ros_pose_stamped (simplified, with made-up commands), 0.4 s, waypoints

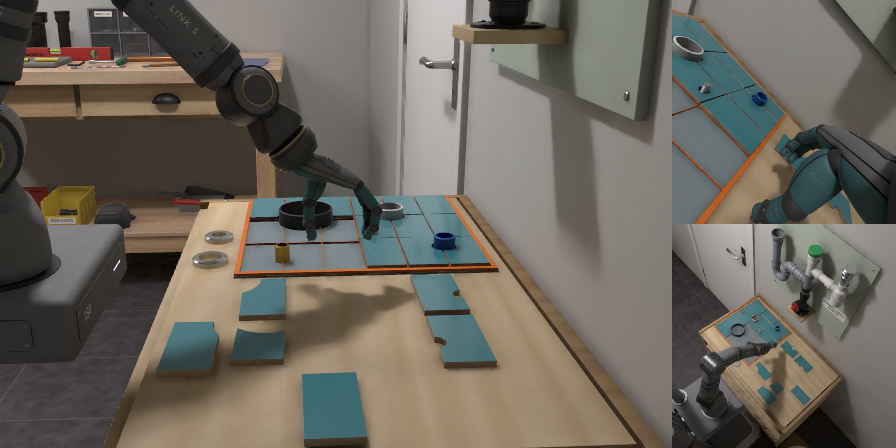R 488 58 88, 4 2 -100, 100 0 4, 60, tips 13 3 104, 18 75 105, 3 76 105. Base. Camera 432 -878 406, 5 95 -31, 100 -6 0
pose: {position: {x: 0.4876, y: 0.0575, z: 0.0882}, orientation: {x: 0.706, y: 0.708, z: 0.023, w: 0.008}}
gripper: {position: 0.0601}
thumb: {thumb_x: 0.0129, thumb_y: 0.0028, thumb_z: 0.1043}
index: {index_x: 0.0177, index_y: 0.0752, index_z: 0.1054}
middle: {middle_x: 0.0035, middle_y: 0.0758, middle_z: 0.1050}
base: {forward: 0.0000, left: 0.0000, turn_left: 0.000}

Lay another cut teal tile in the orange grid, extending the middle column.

pose: {position: {x: 0.4561, y: -0.0420, z: 0.0883}, orientation: {x: 0.706, y: 0.709, z: 0.007, w: 0.003}}
gripper: {position: 0.0598}
thumb: {thumb_x: 0.0128, thumb_y: 0.0025, thumb_z: 0.1043}
index: {index_x: 0.0177, index_y: 0.0742, index_z: 0.1054}
middle: {middle_x: 0.0035, middle_y: 0.0751, middle_z: 0.1043}
